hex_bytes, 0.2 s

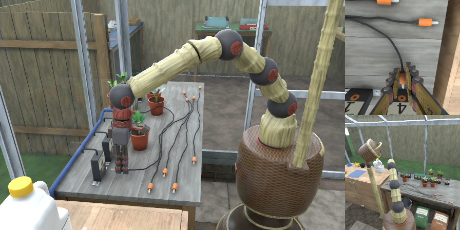R -180 641 850, -7 100 0, -4 0 -100, 13. Base. Camera 691, 0 45 89, 100 0 0

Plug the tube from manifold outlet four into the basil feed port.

76C7FC81680F7F3878FFF800800800
